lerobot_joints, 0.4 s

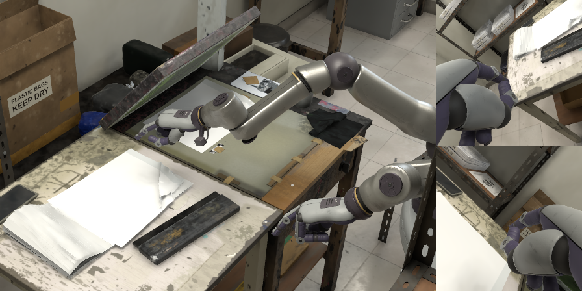R joints -5 51 76 -98 40 98, 776 -277 137, 25 -19 -95, 85 -43 31, 0, tips 36 86 104, 29 124 133, 6 28 84, -11 25 77. L joints -14 0 125 -53 20 29, 478 229 256, 17 8 -98, -93 35 -13, 0, tips 36 -86 104, 29 -124 133, 5 -28 83, -11 -25 77. Camera 771 1292 1321, -7 -80 -60, -100 6 4
{"right_j1.pos": -4.5, "right_j2.pos": 50.9, "right_j3.pos": 76.1, "right_j4.pos": -97.5, "right_j5.pos": 39.6, "right_j6.pos": 97.8, "right_grip.pos": 0, "right_thumb_x.pos": 35.6, "right_thumb_y.pos": 85.5, "right_thumb_z.pos": 104.2, "right_index_x.pos": 29.4, "right_index_y.pos": 123.7, "right_index_z.pos": 133.1, "right_middle_x.pos": 5.5, "right_middle_y.pos": 27.8, "right_middle_z.pos": 83.9, "right_ring_x.pos": -10.6, "right_ring_y.pos": 24.9, "right_ring_z.pos": 77.3, "left_j1.pos": -14.4, "left_j2.pos": 0.5, "left_j3.pos": 125.1, "left_j4.pos": -53.2, "left_j5.pos": 20.0, "left_j6.pos": 28.7, "left_grip.pos": 0, "left_thumb_x.pos": 35.8, "left_thumb_y.pos": -86.0, "left_thumb_z.pos": 103.8, "left_index_x.pos": 29.4, "left_index_y.pos": -123.7, "left_index_z.pos": 132.9, "left_middle_x.pos": 5.5, "left_middle_y.pos": -27.5, "left_middle_z.pos": 83.3, "left_ring_x.pos": -10.6, "left_ring_y.pos": -24.8, "left_ring_z.pos": 77.0}

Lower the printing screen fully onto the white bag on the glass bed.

{"right_j1.pos": -9.8, "right_j2.pos": 40.5, "right_j3.pos": 83.6, "right_j4.pos": -92.7, "right_j5.pos": 45.5, "right_j6.pos": 96.0, "right_grip.pos": 0, "right_thumb_x.pos": 35.5, "right_thumb_y.pos": 85.7, "right_thumb_z.pos": 104.0, "right_index_x.pos": 29.2, "right_index_y.pos": 123.2, "right_index_z.pos": 132.9, "right_middle_x.pos": 5.5, "right_middle_y.pos": 27.8, "right_middle_z.pos": 83.8, "right_ring_x.pos": -10.5, "right_ring_y.pos": 24.9, "right_ring_z.pos": 77.1, "left_j1.pos": -14.4, "left_j2.pos": 0.5, "left_j3.pos": 125.1, "left_j4.pos": -53.3, "left_j5.pos": 20.0, "left_j6.pos": 28.8, "left_grip.pos": 0, "left_thumb_x.pos": 36.6, "left_thumb_y.pos": -85.9, "left_thumb_z.pos": 103.8, "left_index_x.pos": 29.3, "left_index_y.pos": -123.1, "left_index_z.pos": 133.2, "left_middle_x.pos": 5.5, "left_middle_y.pos": -27.2, "left_middle_z.pos": 83.5, "left_ring_x.pos": -10.5, "left_ring_y.pos": -24.8, "left_ring_z.pos": 76.9}
